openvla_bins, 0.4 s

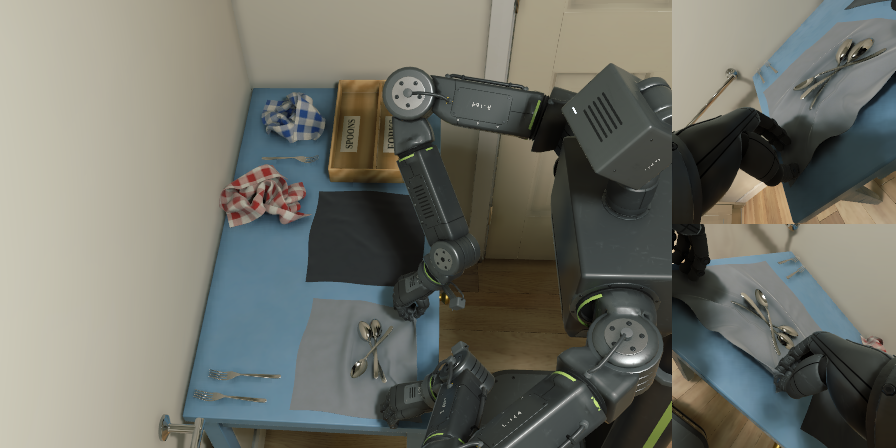R 156 179 1534, 21 59 78, -98 13 17, 0, tips 13 37 103, 18 48 105, 3 46 105, -11 42 102, -23 44 92. L 130 345 1439, 5 60 80, 99 4 -9, 25, tips 12 -21 104, 18 -59 105, 3 -59 105, -11 -57 102, -23 -59 92. Base. Camera 2154, -8 -60 -79

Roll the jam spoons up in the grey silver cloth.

128 128 128 128 128 128 2 128 128 128 128 128 128 128 128 128 128 128 128 128 128 128 128 128 128 128 128 128 15 129 119 126 128 133 127 128 131 128 128 130 128 128 130 128 128 128 128
